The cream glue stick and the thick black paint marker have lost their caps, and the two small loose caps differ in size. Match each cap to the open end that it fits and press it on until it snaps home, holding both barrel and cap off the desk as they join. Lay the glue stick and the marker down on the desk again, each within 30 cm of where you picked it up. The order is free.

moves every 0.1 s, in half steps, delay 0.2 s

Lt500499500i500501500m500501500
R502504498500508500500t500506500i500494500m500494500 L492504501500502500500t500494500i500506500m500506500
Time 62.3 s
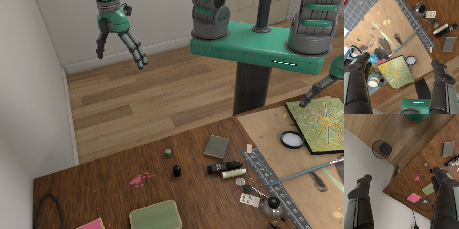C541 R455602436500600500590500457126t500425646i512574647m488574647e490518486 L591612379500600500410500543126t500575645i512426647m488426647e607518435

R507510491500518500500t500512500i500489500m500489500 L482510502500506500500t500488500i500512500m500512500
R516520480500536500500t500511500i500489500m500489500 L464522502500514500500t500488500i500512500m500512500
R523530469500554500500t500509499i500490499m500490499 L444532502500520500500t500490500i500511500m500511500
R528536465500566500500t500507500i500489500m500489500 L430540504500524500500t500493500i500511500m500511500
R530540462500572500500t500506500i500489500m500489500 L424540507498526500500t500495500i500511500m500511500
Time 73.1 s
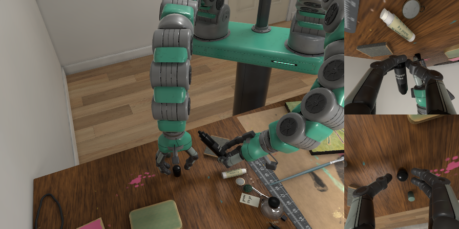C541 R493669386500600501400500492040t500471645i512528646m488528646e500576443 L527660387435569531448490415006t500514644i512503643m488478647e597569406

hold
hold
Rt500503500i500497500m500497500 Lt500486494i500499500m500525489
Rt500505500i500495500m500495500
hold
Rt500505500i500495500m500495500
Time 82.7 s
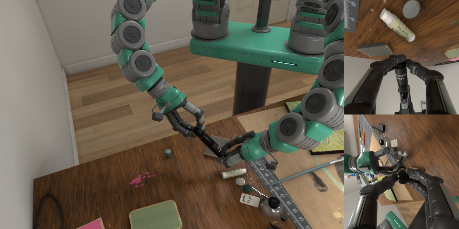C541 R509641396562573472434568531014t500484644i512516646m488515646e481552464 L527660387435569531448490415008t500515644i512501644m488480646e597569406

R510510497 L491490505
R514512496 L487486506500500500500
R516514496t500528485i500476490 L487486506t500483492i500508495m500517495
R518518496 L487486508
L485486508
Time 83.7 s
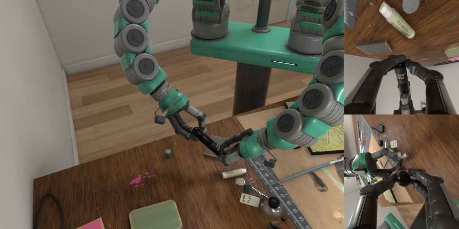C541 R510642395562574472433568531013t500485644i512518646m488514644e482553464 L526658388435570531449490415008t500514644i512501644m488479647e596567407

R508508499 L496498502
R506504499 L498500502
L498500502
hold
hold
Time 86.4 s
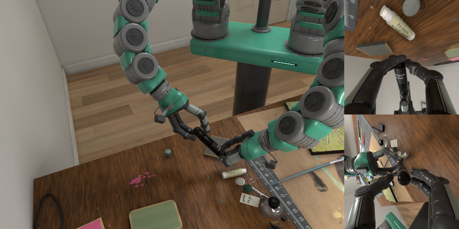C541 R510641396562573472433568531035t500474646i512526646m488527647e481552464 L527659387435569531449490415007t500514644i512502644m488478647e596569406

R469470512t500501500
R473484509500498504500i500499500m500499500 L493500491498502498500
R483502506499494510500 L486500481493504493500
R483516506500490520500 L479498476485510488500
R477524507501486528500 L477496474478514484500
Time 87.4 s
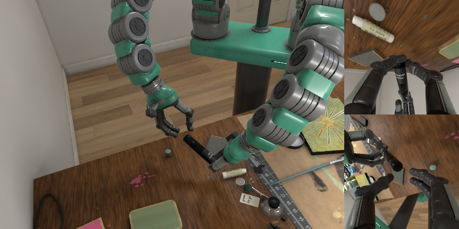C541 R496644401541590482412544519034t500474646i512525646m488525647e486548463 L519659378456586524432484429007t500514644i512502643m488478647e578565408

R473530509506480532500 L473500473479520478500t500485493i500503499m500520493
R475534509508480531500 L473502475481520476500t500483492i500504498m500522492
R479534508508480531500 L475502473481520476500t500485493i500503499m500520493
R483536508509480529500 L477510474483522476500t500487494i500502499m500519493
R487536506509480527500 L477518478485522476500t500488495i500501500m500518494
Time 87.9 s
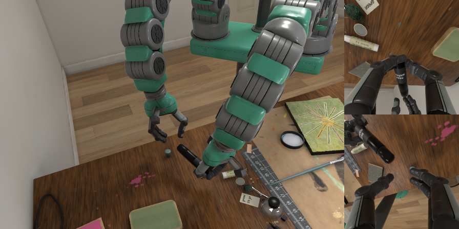C541 R488653403516598493401516503034t500474646i512525646m488525647e496551459 L513659371479597513417489446006t500514644i512503644m488478647e562570410

R490528503506486521500e529530491 L482532484488520479500t500489495i500499500
R496516500504492514500e520522496 L487542489490516483500t500487494i500501499m500519493
R500508500503496506500e510510497 L493544495495510489500t500488495i500501500m500518494
R502504500502498502500 L496538498t500489495
L500526500498500500500i500500501
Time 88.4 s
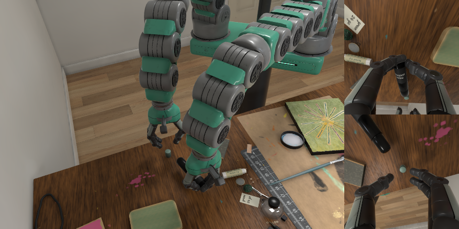C541 R486659404500600500400500492034t500474646i512525646m488525647e502557456 L509668367498600505408500461007t500514644i512502644m488478647e551585411

L500518500t500491496i500500499m500513496
R500500500 L500508500t500497499i500500499m500505499
Lt500501500i500499500m500499500
Lt500501500i500498500m500499500
L500502500t500502500i500497501m500498500
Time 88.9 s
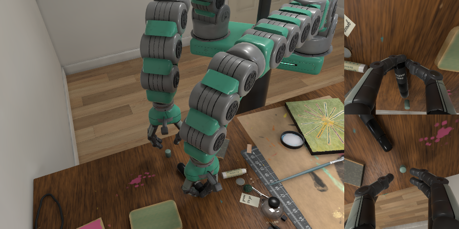C541 R486659404500600500400500492034t500474646i512525646m488525647e502557456 L509672367498600504408499461008t500515645i512502643m488477647e550587411

Lt500502500i500497501m500498500
Lt500506500i500491501m500495499
Lt500512500i500478502m500489499
Li500475502m500491499
Lt500507501m500496500
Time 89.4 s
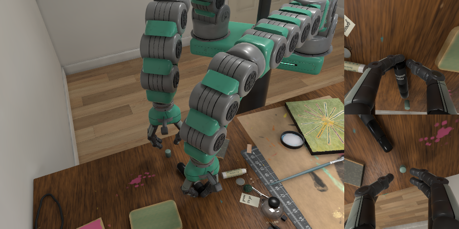C541 R486659404500600500400500492034t500474646i512525646m488525647e502557456 L509672367498600504408499461022t500522645i512493645m488471647e550587411

Lm500502500
Lm500504500
Li500498500m500505500
Lm500504500
hold
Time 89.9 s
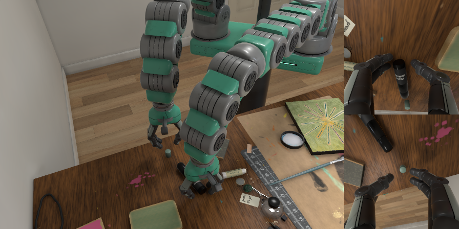C541 R486659404500600500400500492034t500474646i512525646m488525647e502557456 L509672367498600504408499461040t500529646i512473646m488470647e550587411

hold
L500488500
L500472500
L502452500500502500500
L502440500500508500500t500497500i500502500m500503500
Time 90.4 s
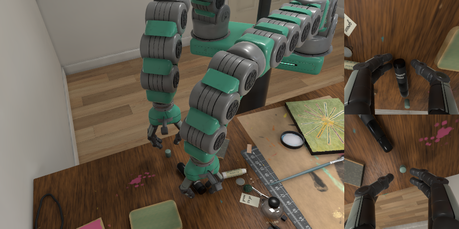C541 R486659404500600500400500492034t500474646i512525646m488525647e502557456 L509669367498600504408499461039t500529646i512473646m488472647e550585411

L506444503498534500500t500497499i500501500m500502499
L513460509498560500500t500490498i500507499m500507499
L520476514498574500500t500498500i500500501m500501500
L524488519498576502500t500493498i500505499m500505499
L527496521498576502500t500503501i500499501m500499501
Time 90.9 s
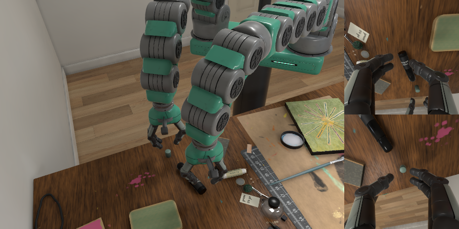C541 R486659404500600500400500492034t500474646i512525646m488525647e502557456 L512657368499600503400499497028t500522645i512477646m488477646e553575413

L527502521498576500500t500503501
L527508521498576500500
L527506521498576500500e522482516
L527510523498576500500
L525508521498576500500
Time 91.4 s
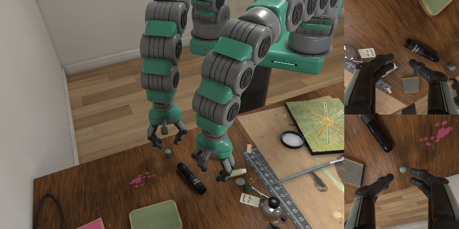C541 R486659404500600500400500492034t500474646i512525646m488525647e502557456 L519658374499600501422499562032t500525646i512476647m488476647e559566418

L527506521500574500500
L525508521500568500500
R500500500 L522508516500550500500
L518506514500530498500
L511502509500514498500
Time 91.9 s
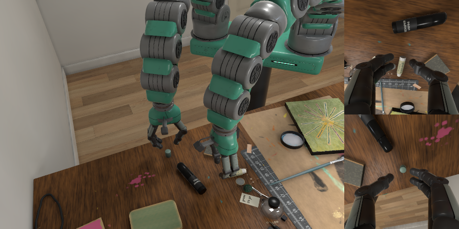C541 R486659404500600500400500492034t500474646i512525646m488525647e502557456 L525660379500600500472500596032t500525646i512476647m488476647e562563423

L504500504500506500500
hold
hold
hold
R500510500 L500510500
R500520500 L500520502
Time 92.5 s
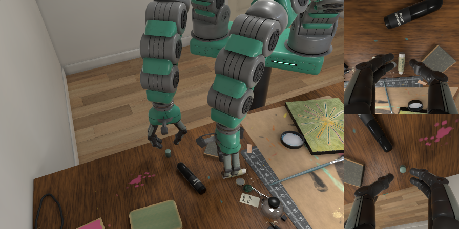C541 R486659404500600500400500492034t500474646i512525646m488525647e502557456 L527661380500600500479500598032t500525646i512476647m488476647e562562424

R500532502 L500532502
R500540500 L500540500500502500500
R500540500 L500540500
R500532498 L500532500
R500524498 L500524502
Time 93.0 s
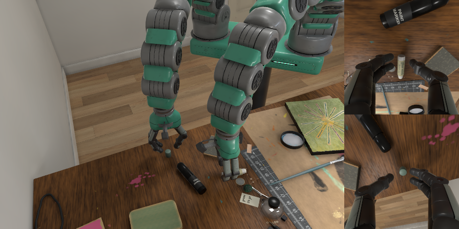C541 R486667404500600501400500492034t500474646i512525646m488525647e501562454 L527668381500600500480500598032t500525646i512476647m488476647e561567423

R500516500 L502516502
R500508502 L502510500
L500504500
hold
Rt500503500i500498500m500497500 Lt500497500i500503500m500503500
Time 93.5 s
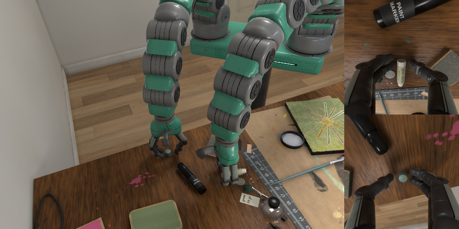C541 R486671404500600500400500492034t500474646i512525646m488525647e501564453 L527672380500600500480500598031t500525646i512476647m488477647e561569422

Rt500505500i500496500m500495500 Lt500491500i500508500m500508500
Rt500505500i500496500m500495500 Lt500488500i500512500m500512500
Rt500505500i500496500m500495500 Lt500493500i500505500m500505500
Rt500505500i500496500m500495500 Lt500491497i500507498m500507498
Rt500505500i500496500m500495500 Lt500485493i500510495m500511495
Rt500505500i500496500m500495500 Lt500481490i500514494m500516493
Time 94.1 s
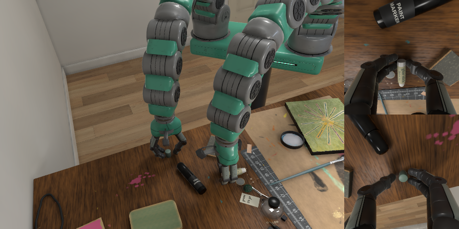C541 R486671404500600500400500492022t500480646i512520646m488520647e501564453 L527672381500600500480500598015t500517646i512485647m488484647e561569422

Rt500505500i500496500m500495500 Lt500484492
Rt500505500i500496500m500495500 Lm500518493
Rt500503500i500496500m500495500 Lt500486494i500502500m500519493
Rt500504498i500498499m500497498
Rt500511495i500492497m500492496 Lm500520492
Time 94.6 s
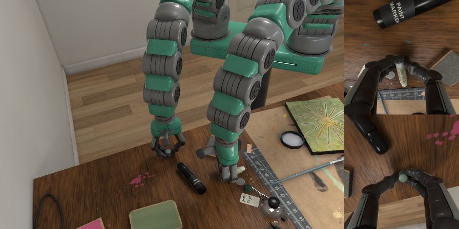C541 R486671404500600500400500492011t500486646i512516647m488514647e501564453 L527672381500600500480500598004t500511643i512498641m488484646e561569422

Rt500519491i500487495m500487494
Rt500520490i500485494m500485494
Ri500485494m500485494
hold
hold
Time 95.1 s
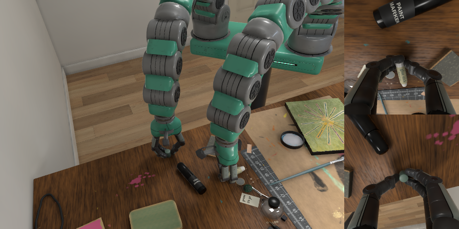C541 R486671404500600500400500492007t500489645i512515646m488512646e501564453 L527672381500600500480500598004t500511644i512498642m488484646e561569422

R500490500 L502492502
R500476500 L502478502500498500500
R500456500 L500460500500494502500
R500442500498504496500 L500448500502488504500
R500440500493514489500 L500454502509470509500t500487494i500502499
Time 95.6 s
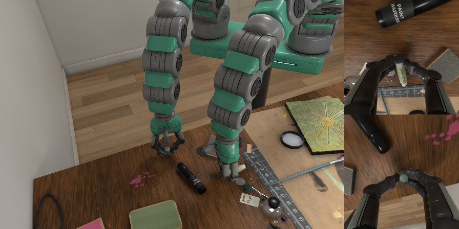C541 R486666405500600500400500492007t500489645i512515646m488512646e502561454 L527668381499600500478500598003t500511644i512498642m488483646e561566423

R502444502488522481500 L500468502515452512500
R507452505485526478500 L498482502520444514500
R511458507487526477500 L496484504520442514500
R515458508489526475500 L497484506521442512500
R517460510491524475500 L495484509525442509500
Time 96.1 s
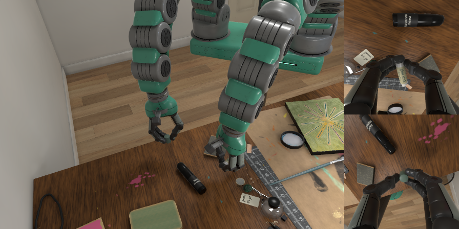C541 R488652405515598488402516510007t500489645i512515646m488512646e497548462 L527660382487599511442484580003t500511644i512498642m488483646e567559419

R517464510491524475500 L497488508527444509500
R521464510491524473500 L495488511527444507500
R521462512493524473500 L495490513531444505500
R521462510493524473500 L496492515533446504500
R521464510495524470500 L496494515535448504500
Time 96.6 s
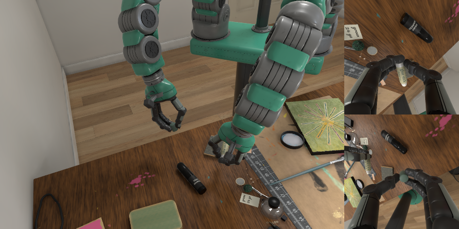C541 R493642407533591474413540529007t500489645i512515646m488512646e491540471 L525656385471593523413464534003t500511644i512498642m488483646e574558414

R524466513495522470500 L494494515534450502500
R523466511497520470500 L494496515536450500500
R525468507497520470500t500517491i500484493 L493496513538450500500
R532486498497516474500 L493496513540452497500t500488495i500502499m500521491
R537506490498512478500 L493494513542454497500
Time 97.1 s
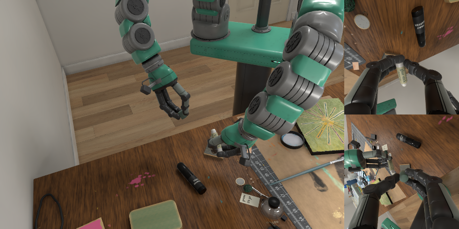C541 R500632410549578461434562542007t500489645i512515646m488512646e483536481 L523655389456583535410462478003t500511644i512498642m488483646e581561409

R529516487 L493494513542456495500
R519516488500502496500 L494494515542460495500t500486495i500503499m500522491
R507510491 L494496515532472496500
L494496515520482498500
L495498511510492499500
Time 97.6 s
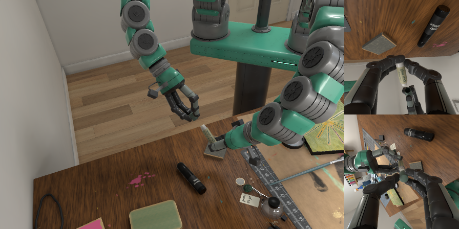C541 R507635407554573458443569545007t500489645i512514646m488512646e482540480 L521653393444571544425481436003t500512645i512500641m488483647e587565405

L498498504504498500500
L500500500t500487494i500501499
Lt500488494i500500499
Rt500520489i500482492m500482492 Lt500489495m500521492
R502502500t500526485i500477489m500477489
R504502500t500527484 Lt500488495m500522491
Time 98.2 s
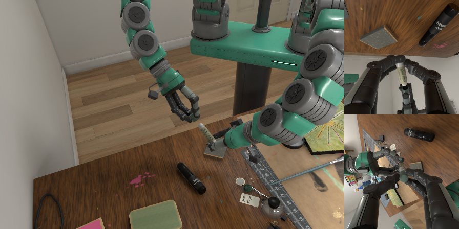C541 R506635407554573458443569545007t500489645i512514646m488512646e482540480 L520653394443569545428485433003t500511645i512499641m488483647e587566405

R506506497500502500500i500476489
R507508495
R507506495m500477489
R504504498
hold
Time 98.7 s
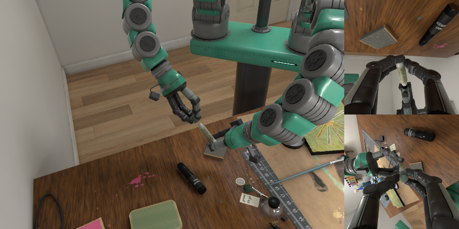C541 R508636406554573457443569545006t500490645i512514646m488512646e482541479 L521653394443569545428485433003t500512645i512499641m488484647e587566405

hold
hold
R500502500
R500504498 Li500500501
R504506498
R506506495
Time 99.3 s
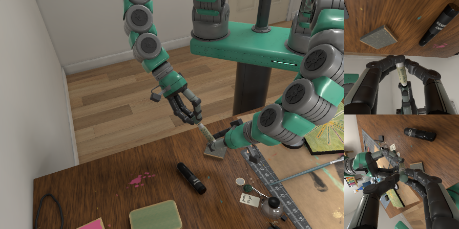C541 R508637406554573457443569545006t500489645i512514646m488512646e482542479 L521653394443569545428485433003t500512645i512499641m488484647e587566405

R504506496
R504506498
Lt500489495i500499500m500520491
Lt500490496
Li500498501
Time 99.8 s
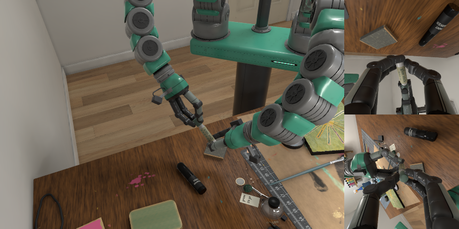C541 R509638405554573457443569545006t500489645i512514646m488512646e483543478 L521653394443569545428485433003t500512645i512499642m488484647e587566405

hold
Lt500489495
R502502496500498500500
R505504493
R507506493
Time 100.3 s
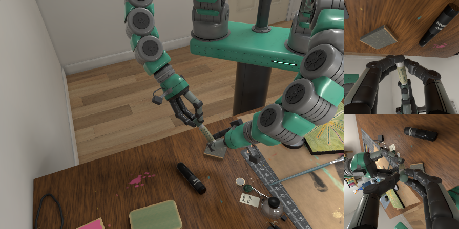C541 R509638405554573457443569545006t500489645i512514646m488512646e483543478 L521653394443569545428485433004t500512645i512498642m488484647e587566405

R507508495500500498500 Lt500490496i500500499
R506508495 L498496502
R506508495 L494494505
R507510495 L491490505t500489495i500501500m500520491
R509512495 L491488507t500487494i500503499m500521491
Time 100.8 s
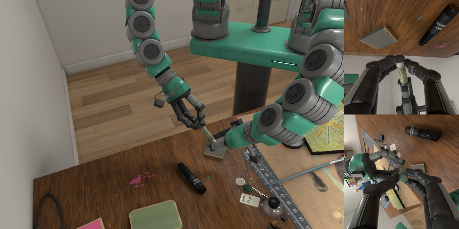C541 R510640403555572457443569545006t500490644i512514646m488512646e483544476 L521652394444569545428485433004t500512645i512497642m488484647e587565405

R511514495 L489488507i500504499m500522491
R513516494t500527483i500478490 L487488510t500483491i500503499m500517494
R515516492 L487486510
R500500500500500500500 L500500500500500500500t500484492
hold
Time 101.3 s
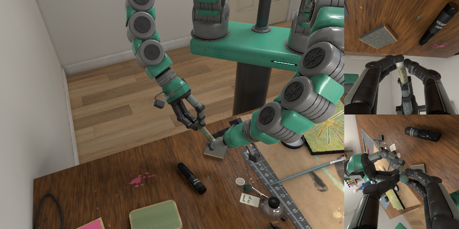C541 R511640403554572457443569545005t500490643i512514646m488512646e483545476 L520652395444570545428485433004t500511645i512496642m488483647e586565406

hold
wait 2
R500500500 L500500500
R498498502 L500502500
hold
Lt500490495i500498501m500514495
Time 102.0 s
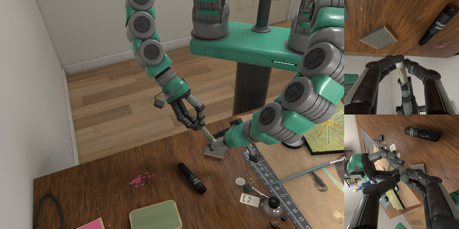C541 R510640403554572458443569545006t500491643i512515646m488512646e483544476 L520652394444570545428485433004t500511645i512497642m488483647e587565406

Lt500488495i500499501m500516495
Lt500490495i500498501m500514495
Rt500520489i500482492m500482492 Lt500488494i500501500m500516494
Rt500507497i500494498m500494498 Lt500486494i500502500m500517494
Rt500499500i500501500m500501500 Lt500485493i500503499m500519493
Rt500499500i500501500m500501500
Rt500499500i500502500m500501500 Lt500490496i500499501m500515495
Rt500499500i500502500m500502500 Lt500491496i500498501m500514495
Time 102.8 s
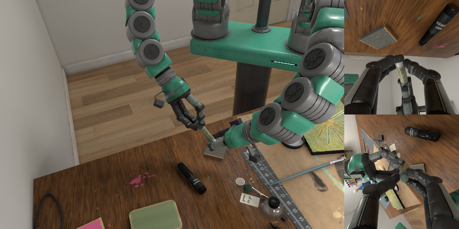C541 R510640403554572457443569545009t500488644i512516647m488514647e483544476 L520652394444570545428485433004t500511645i512497643m488483647e586565406

Rt500494500i500505500m500506500
Rt500489500i500507499m500509499 Lt500491496m500514496
Rt500490501m500507500
Rt500494501i500502500m500504500 Lt500492496
R500498500i500499500m500501500 Lm500513495
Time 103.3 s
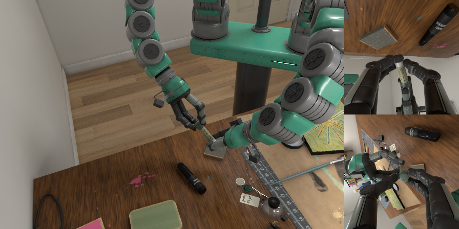C541 R510640403554572457443569545024t500480644i512522646m488521646e483544477 L520652394444570545428485433005t500511645i512496643m488483648e586565406

R494494503 Lt500492497
R489488507i500499500 Lt500493497
R479478514
R472468519 Lm500512496
R472468519 L498504496496500496500
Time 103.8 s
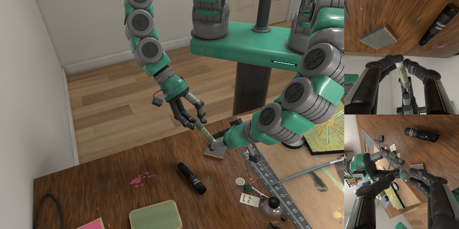C541 R508638405554572457443569545029t500477645i512523646m488523646e482542479 L520652394444570545428485433005t500512645i512496643m488483648e586565406

R474470517 L495508491491502493500
R464462522 L493510489486504485500
R455452529 L490512487480504480500
R463456526 L488512487477506476500
R476472517 L490514487475506475500
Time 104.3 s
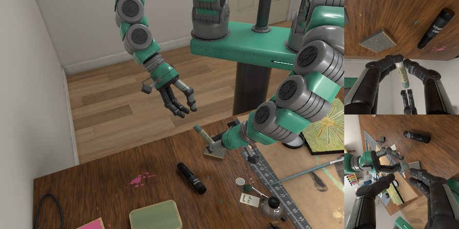C541 R500628410554572457443569545029t500477645i512523646m488523646e478535487 L519654393450577540425486435005t500512645i512496643m488483648e581563408

R487488508 L490516487475506475500
L493518491477506474500t500491496m500513495
L493520493477508474500t500493497m500512496
L493520495477508474500
L493520495477508474500
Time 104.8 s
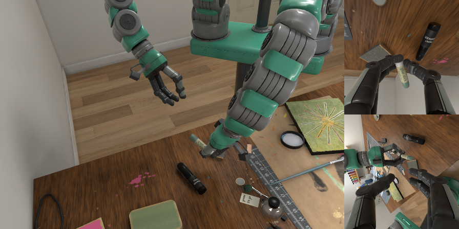C541 R495623414554572457443569545029t500477645i512523646m488523646e476533489 L517659389472593524419490443005t500511645i512496643m488483648e568561416

L494522497477508474500
L494526497479506476500
L494532499484504482500t500492497m500513496
L498534500491502489500t500493497m500512496
L500534502
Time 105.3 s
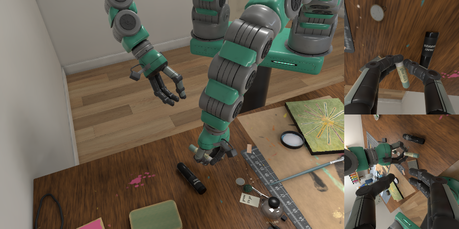C541 R495623414554572457443569545029t500477645i512523646m488523646e476533489 L516666387494600506414498450005t500511645i512496643m488483648e555564425

L502526502
L500518502t500495498m500509497
Lt500498499m500503499
Lt500501500m500499500
Lt500501500i500498500m500499500
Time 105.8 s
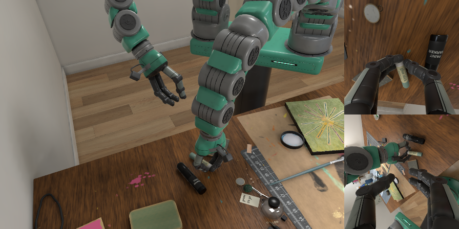C541 R495623414554572457443569545029t500477645i512523646m488523646e476533489 L516672387498600504413500450005t500512645i512496643m488483648e554568425

Lt500502500i500497500m500498500
Lt500502500i500496500m500497500
L500502500t500506500i500491501m500494500
Lt500511500i500485502m500490499
Lt500509500i500486503m500490499
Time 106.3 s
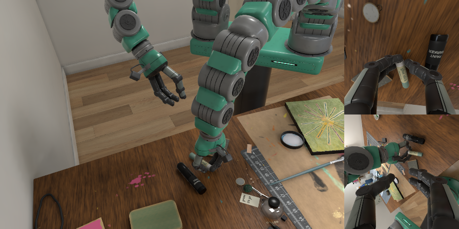C541 R495623414554572457443569545029t500477645i512523646m488523646e476533489 L516672388497600504413500450011t500515645i512493643m488481648e554568425

Li500490502m500492499
Lm500498499
Li500497501m500503500
Li500497501m500504500
Li500497501
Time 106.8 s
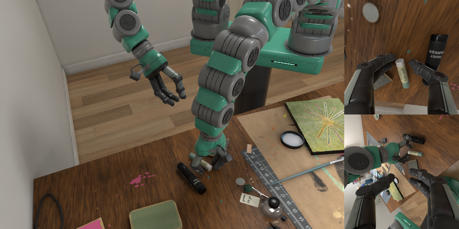C541 R495623414554572457443569545029t500477645i512523646m488523646e476533489 L516672388497600504413500450032t500525645i512478646m488472646e554568425

Li500497501m500502500
Li500497501
Li500497501
L500500500
L500490500i500496501
L502474500
L502454500i500500499
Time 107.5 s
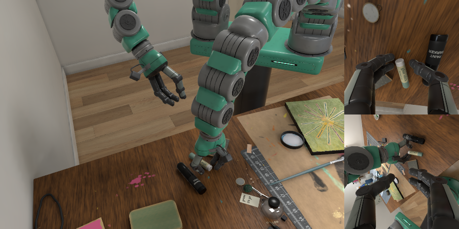C541 R495623414554572457443569545029t500477645i512523646m488523646e476533489 L516672387497600504413500450031t500525645i512476647m488476646e554568425

L504438500t500504500i500498499m500497500
L515420506t500509500i500493499m500491500
L528410513t500514500i500487500m500486500
L541414522m500489500
L549424527
